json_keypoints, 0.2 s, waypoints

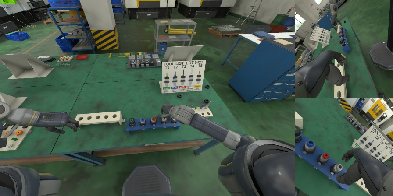R 419 -151 173, 0 0 -100, 99 12 0, 56, tips 15 11 124, 24 82 126, 6 82 126, -10 41 66, -22 39 59. L 341 374 253, 0 0 -100, -25 97 0, 40, tips 15 -19 124, 24 -74 125, 7 -74 125, -10 -40 66, -21 -39 60. Base. Camera 110 -6 741, 64 -6 -77, -9 -100 0
{"right": {"points": [418.7, -150.5, 292.8, 380.9, -155.3, 172.8, 456.7, -146.4, 172.8], "thumb": [14.8, 10.9, 124.3], "index": [24.0, 82.1, 125.6], "middle": [5.9, 82.3, 125.6], "ring": [-10.0, 40.6, 65.5], "little": [-21.7, 39.1, 59.2]}, "left": {"points": [341.3, 374.4, 372.7, 333.6, 403.1, 252.6, 348.7, 345.1, 252.8], "thumb": [14.6, -19.4, 124.0], "index": [23.5, -74.3, 125.4], "middle": [6.6, -74.5, 125.4], "ring": [-9.5, -40.4, 66.4], "little": [-21.0, -38.7, 59.8]}, "base": [0.0, 0.0, 0.000]}

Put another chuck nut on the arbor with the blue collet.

{"right": {"points": [415.1, -213.2, 293.3, 377.9, -221.9, 173.4, 452.3, -205.2, 173.3], "thumb": [14.8, 10.6, 124.3], "index": [24.0, 82.2, 125.5], "ring": [-10.0, 41.3, 65.1], "little": [-21.5, 39.1, 59.2]}, "left": {"points": [340.7, 373.3, 373.6, 333.1, 402.4, 253.6, 348.2, 344.1, 253.6], "thumb": [14.7, -19.0, 124.0], "index": [23.6, -73.9, 125.4], "middle": [6.7, -74.4, 125.4], "ring": [-9.6, -40.5, 65.9], "little": [-21.3, -39.1, 59.4]}, "base": [0.0, -0.1, 0.000]}
